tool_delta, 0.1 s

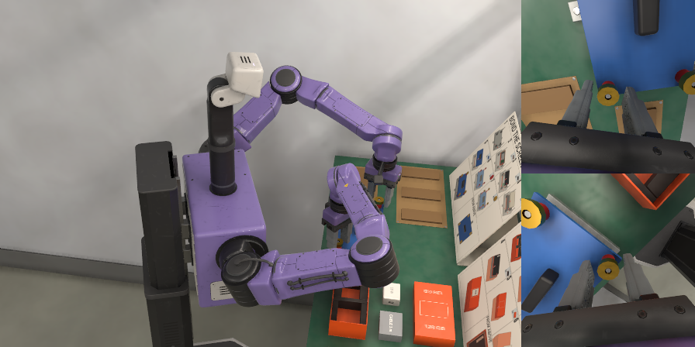R 214 1249 1392, 0 100 0, -76 0 -65, 42. L 351 1249 1578, 0 100 0, -87 0 50, 42. Base. Camera 1325, 0 59 81, 100 0 0

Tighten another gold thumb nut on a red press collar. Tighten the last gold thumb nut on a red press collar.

R501501478 L499500478 B500500500
